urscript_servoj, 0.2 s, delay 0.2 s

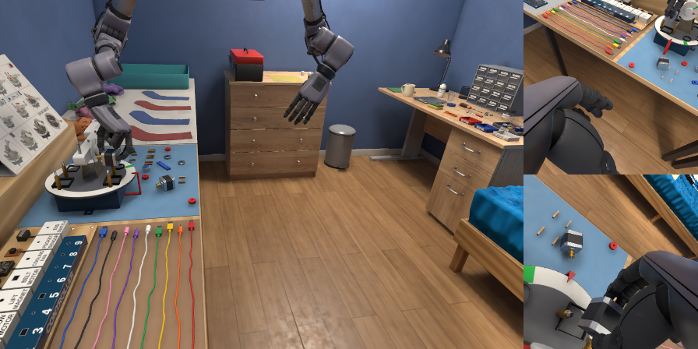R joints -23 30 113 45 -71 -77, 294 -368 168, 14 -30 -94, 17 95 -28, 35, tips 15 21 124, 23 71 126, 5 71 125, -12 42 56, -28 40 51. L joints -35 26 138 51 -86 0, 180 210 268, -53 -26 -81, -77 55 32, 96, tips 15 12 123, 26 -105 124, 5 -106 125, -16 -106 122, -40 -102 103. Torso joints 772. Base. Camera 1217 -128 568, -86 20 -46, 19 98 5
servoj([-0.4097, 0.5298, 1.9674, 0.7832, -1.2334, -1.3409]) # right
rq_move(162) # right
set_thumb([0.015, 0.021, 0.124]) # right
set_index([0.023, 0.071, 0.126]) # right
set_middle([0.005, 0.071, 0.125]) # right
set_ring([-0.012, 0.042, 0.056]) # right
set_little([-0.028, 0.040, 0.051]) # right
servoj([-0.6030, 0.4488, 2.4033, 0.8956, -1.4982, 0.0007]) # left
rq_move(0) # left
set_thumb([0.015, 0.012, 0.123]) # left
set_index([0.026, -0.105, 0.124]) # left
set_middle([0.005, -0.106, 0.125]) # left
set_ring([-0.016, -0.106, 0.122]) # left
set_little([-0.040, -0.102, 0.103]) # left
set_torso([0.772])
set_base([0.000, 0.000, 0.0000])

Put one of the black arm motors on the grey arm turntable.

servoj([-0.3480, 0.4947, 1.8141, 0.8319, -1.2482, -1.5700]) # right
rq_move(202) # right
set_thumb([0.017, 0.048, 0.116]) # right
set_index([0.022, 0.056, 0.122]) # right
set_middle([0.005, 0.057, 0.121]) # right
set_ring([-0.012, 0.043, 0.056]) # right
set_little([-0.027, 0.039, 0.051]) # right
servoj([-0.6012, 0.4437, 2.4028, 0.8928, -1.5024, -0.0015]) # left
